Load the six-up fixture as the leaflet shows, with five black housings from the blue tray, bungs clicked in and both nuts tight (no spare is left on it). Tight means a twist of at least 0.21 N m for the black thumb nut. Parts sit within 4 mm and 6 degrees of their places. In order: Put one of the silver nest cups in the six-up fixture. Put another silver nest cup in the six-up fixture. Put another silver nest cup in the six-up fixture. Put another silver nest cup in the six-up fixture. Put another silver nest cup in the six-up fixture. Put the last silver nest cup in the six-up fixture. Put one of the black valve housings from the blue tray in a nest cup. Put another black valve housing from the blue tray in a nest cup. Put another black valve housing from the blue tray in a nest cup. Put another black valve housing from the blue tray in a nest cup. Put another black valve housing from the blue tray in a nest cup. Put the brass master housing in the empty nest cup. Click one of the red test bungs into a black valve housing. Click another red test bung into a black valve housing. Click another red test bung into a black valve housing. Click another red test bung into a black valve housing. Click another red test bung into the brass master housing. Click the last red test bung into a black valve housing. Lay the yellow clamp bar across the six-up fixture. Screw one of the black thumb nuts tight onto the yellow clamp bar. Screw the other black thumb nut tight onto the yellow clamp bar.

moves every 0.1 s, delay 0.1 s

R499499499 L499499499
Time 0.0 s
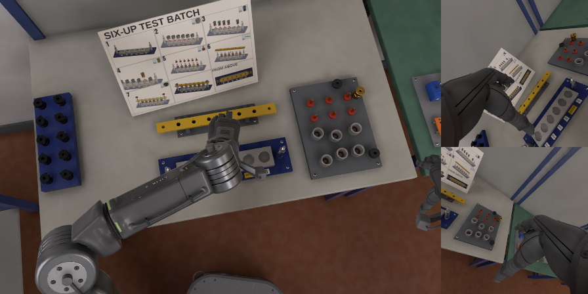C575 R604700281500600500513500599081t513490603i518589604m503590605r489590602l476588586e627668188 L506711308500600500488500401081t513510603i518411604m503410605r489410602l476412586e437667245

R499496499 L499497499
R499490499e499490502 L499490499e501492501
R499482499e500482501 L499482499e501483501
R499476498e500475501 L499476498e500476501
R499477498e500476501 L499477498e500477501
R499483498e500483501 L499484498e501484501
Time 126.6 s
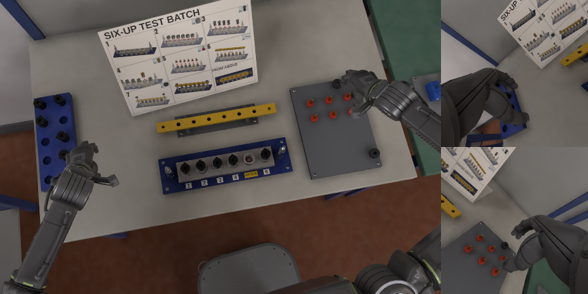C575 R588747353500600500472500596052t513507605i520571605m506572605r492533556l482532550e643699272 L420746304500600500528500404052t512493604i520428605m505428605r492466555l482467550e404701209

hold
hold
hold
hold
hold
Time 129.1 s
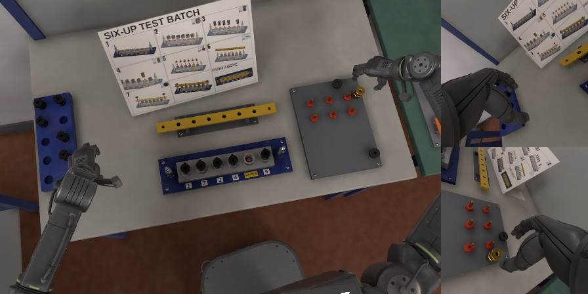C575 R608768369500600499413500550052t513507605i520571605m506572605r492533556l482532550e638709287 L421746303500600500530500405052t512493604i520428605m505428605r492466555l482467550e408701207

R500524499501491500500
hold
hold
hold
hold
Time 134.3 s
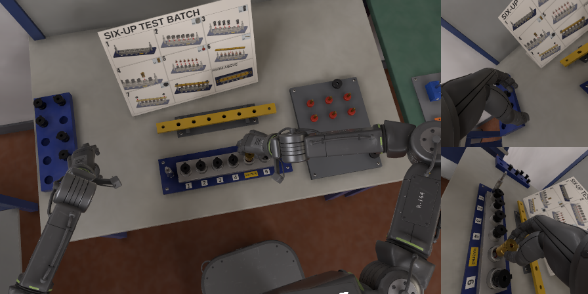C575 R521771316500600500408500540019t512523604i520555606m505554605r491536547l482535543e614702302 L421747303500600500530500405052t512493604i520428605m505428605r492466555l482467550e408702207

R502500500
Rt502517495
hold
R501499499
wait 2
R501501498499501501500i498490497m500493498
R502503498498501501500
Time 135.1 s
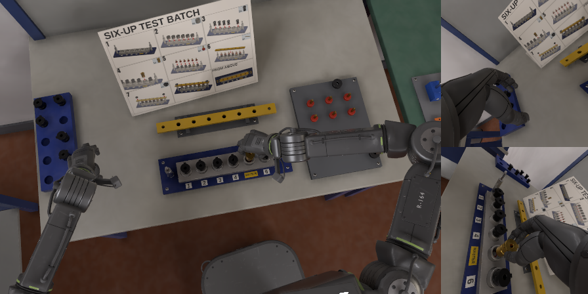C575 R522771317500600500408500540019t512523604i520555606m505554605r491536547l482535543e614702302 L421747303500600500530500405052t512493604i520428605m505428605r492466555l482467550e408702207

R502505498
R502506499499500501500t502516495i499491497m500493497
R501506499
R501506499m500494497
R501507499
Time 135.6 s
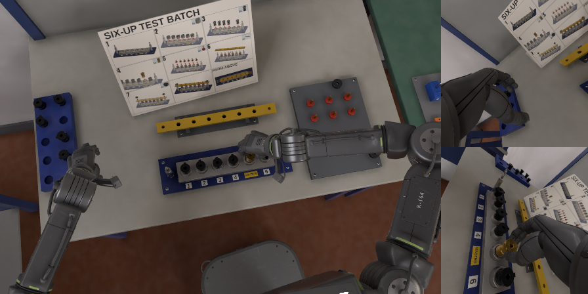C575 R522773316499600498409500541020t513523604i520555605m506554605r491536547l482535543e614704302 L421747303500600500530500405052t512493604i520428605m505428605r492466555l482467550e408702207

R501508499t502519494i498489497m499493497
R501508499t503521493i498488496m499491496
R501508499t503522492
R501509499
R501508499i499487496
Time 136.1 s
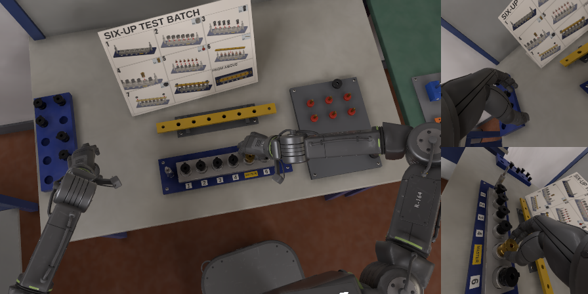C575 R522776316499600498409500541019t513523604i519555605m505554605r491536547l482535543e614706302 L421747303500600500530500405052t512493604i520428605m505428605r492466555l482467550e408702207

R500506499t502523492m500490496
hold
Rt502522492
Rt502521493m499491497
Rt502519493i498488496m499492497
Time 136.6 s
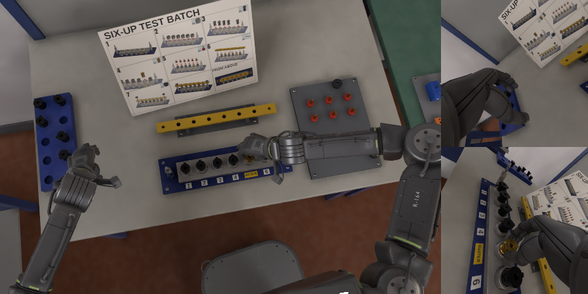C575 R522779316499600498409500541019t513523604i520555605m506554605r491536547l482535543e614708302 L421747303500600500530500405052t512493604i520428605m505428605r492466555l482467550e408702207

Rt502519494i498489496
R501500499t502514496i498492498m499494498
Rt501505499i499497499m500498499
R501499499t500499500i500501500m500501500
Rt500499500i501501500
R501497499t500499500i501502500m500502500
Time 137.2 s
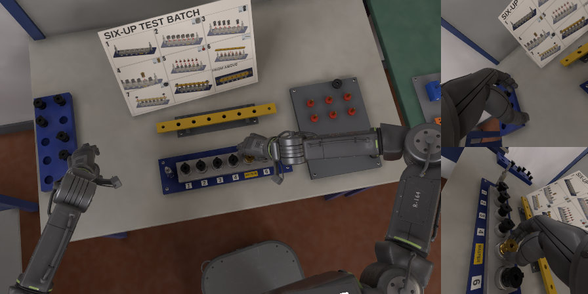C575 R522779316499600498409500541023t512521605i520557605m506556605r491536547l482535543e614708302 L421747303500600500530500405052t512493604i520428605m505428605r492466555l482467550e408702207

R501491499t500498500i500502500m500503500
R502484500t500495500i500505500m500506500r500499501l500500501
R506479509500501500500t500490500i500510500m500511500r500498503l501498502
R512477521i500509500r500499505l500498504e508481496
R520481536500502499500r500499504l500499503
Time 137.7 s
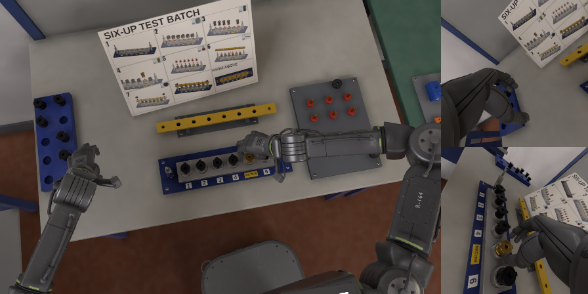C575 R522774317499600498409500541037t512515605i521564606m506564605r492534549l482534544e615706302 L421747303500600500530500405052t512493604i520428605m505428605r492466555l482467550e408702207

R527486549i499502500l500500502
R534490557501503500500r500500502l500500501
R539493560501503500500l500500501
R545495557501504500500r500500502l500500501
R550497553501504500500r500500502l500500501
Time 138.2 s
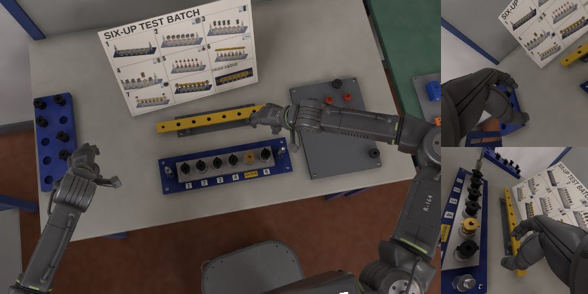C575 R534769337499600498410500544045t512510605i520568605m506568605r492534553l482533547e619701299 L421747303500600500530500405052t512493604i520428605m505428605r492466555l482467550e408702207

R556499546501504500500l500500501e519509490
R561502540501503499500r500500502l501500501e519508489
R565504534501503499500r500500501l501500501e520509488
R565507530501503499500l501500501e520510487
R560513524501503500500l500500501
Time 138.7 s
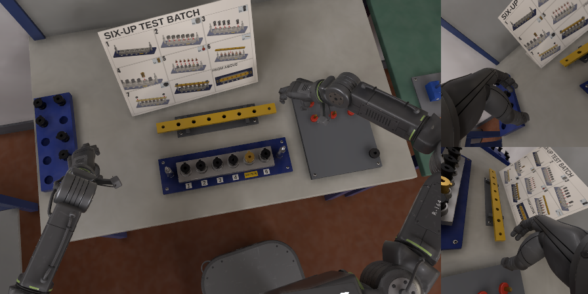C575 R556770355500600499412500548045t512510605i520568605m506568605r492534555l482533549e627705295 L421747303500600500530500405052t512493604i520428605m505428605r492466555l482467550e408701207

R550519519501503500500l500500501
R534525512
R518526506
R508519502
hold
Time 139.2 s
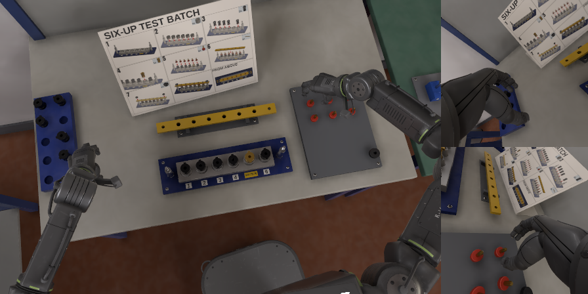C575 R572778361500600499414500550045t512510605i520568605m506568605r492534555l482533550e631710292 L421746303500600500530500405052t512493604i520428605m505428605r492466555l482467550e408701207

hold
hold
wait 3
R499499499
hold
R499499499
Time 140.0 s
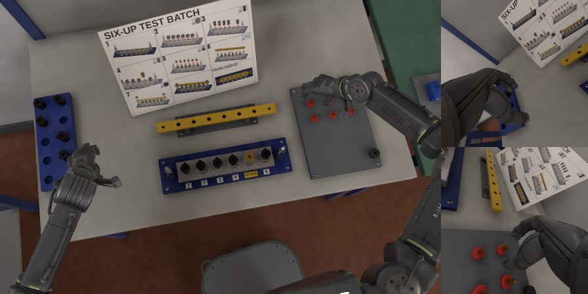C575 R572780361500600500414500551045t512510605i520568605m506568605r492534555l482533550e631712292 L421747303500600500530500405052t512493604i520428605m505428605r492466555l482467550e408701207

hold
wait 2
R499509499t500506500i500495500m500494500
R499519500t500511500i500489500m500489500
R499525500t500512500i500488500m500488500
R500524500501500499500t500511500i500488500m500489500
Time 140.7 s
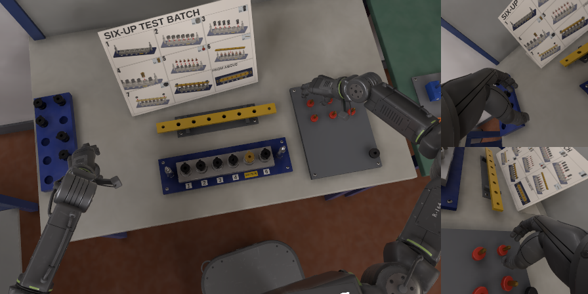C575 R572782361500600500414500550036t512515605i520563606m506563605r492534555l482533550e630713293 L421746303500600500530500405052t512493604i520428605m505428605r492466555l482467550e408701207

R500519500t500504500i500494500m500495500
R500513499t500504500i500496500m500496500
Rt500500499m500499500
Rt501509497i499495498m499496498r500500499l500500499
Rt501510497i499494498m499495498r500500498l500500498
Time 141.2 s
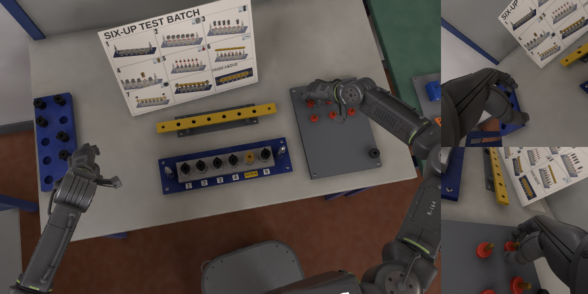C575 R571789362501600500414500550018t512523605i520553606m506553606r492534555l482533550e628716294 L421746303500600500530500405052t512493604i520428605m505428605r492466555l482467550e408701207

Rt501512497i499493498m500494498
Rt501513497m500494498r500500497l500500498
R501499499t501514496i499493498m500494498
R501493499t502515496i499492498m500493498r500500498l500501498e499496502
R500484499t502516495i499491497m500493497r500501498e501491501
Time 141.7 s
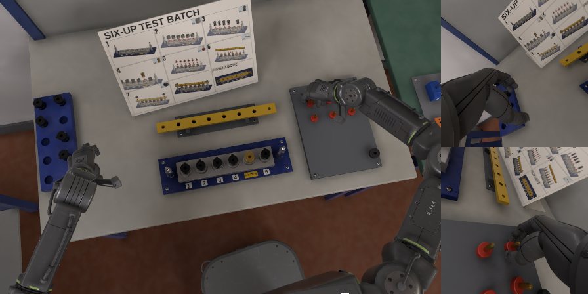C575 R571789361501600500414500550015t512524604i520552605m505552605r492534552l482533547e628716293 L421747303500600500530500405052t512493604i520428605m505428605r492466555l482467550e408701207

R500471499t502517495m500492497e504485499
R499459498t502518494i498490497m499491496r500501498l501500499e506480498
R490449493t502519494r500501498l500501498
R479446487
R464454478t502517495i498491497r500501498
